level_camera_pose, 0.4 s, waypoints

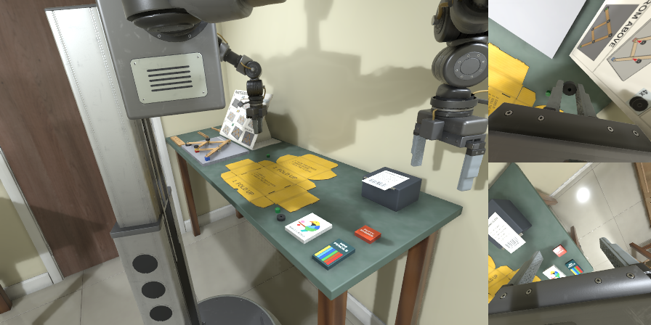R 380 261 488, 0 100 0, 13 0 -99, 110. L 36 353 1250, 0 100 -1, 64 1 77, 25. Base. Camera 1261, -4 38 92, 100 10 0
R595565372500600500513500401110 L509588563500600499564501577025 B500500500

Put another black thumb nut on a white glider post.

L494593580500600500509500600000
